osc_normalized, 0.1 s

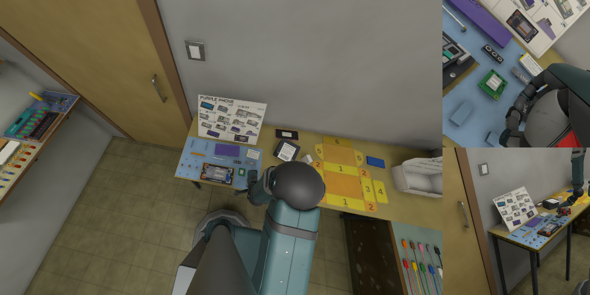R 55 436 39, 0 0 -100, 2 100 0, 6, tips 18 31 107, 18 61 108, 6 44 67. Base. Head 100 66. Camera -71 232 908, -7 40 -91, 98 18 0

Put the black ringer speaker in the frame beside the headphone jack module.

[0.015, 0.000, -0.002, 0.000, 0.007, 0.001, 0.96, 0.000, 0.000, 0.000, 0.000, 0.000, 0.000, 0.000, 0.000, 0.000, -0.052, 0.000, 0.000, 0.000, 0.000]
